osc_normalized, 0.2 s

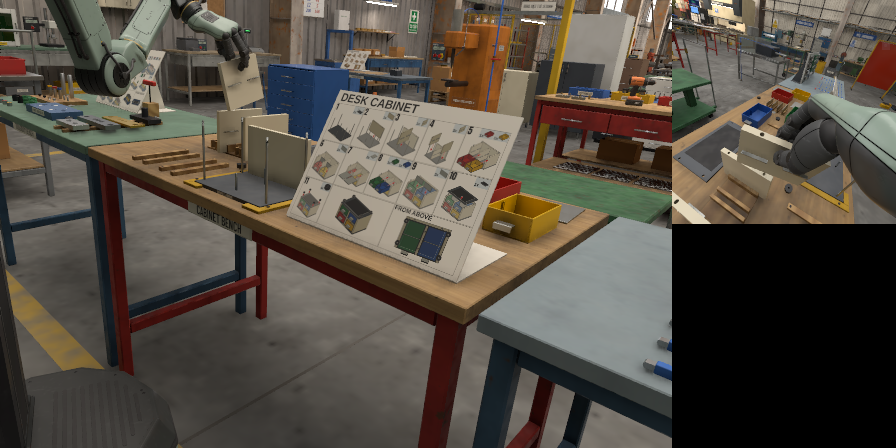R 556 254 1146, 44 9 -89, 49 -85 16, 7, tips 19 42 149, 31 67 151, 8 68 150, -13 52 68. Base. Camera 129 -1229 1233, 43 83 -34, 90 -44 6

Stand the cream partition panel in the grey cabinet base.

[-0.154, -0.266, 0.051, -0.064, -0.032, 0.030, 1.00, 0.000, 0.000, 0.000, 0.000, 0.000, 0.000, 0.000, 0.000, 0.000, 0.000, 0.000, 0.000, 0.000, 0.000, 0.000]
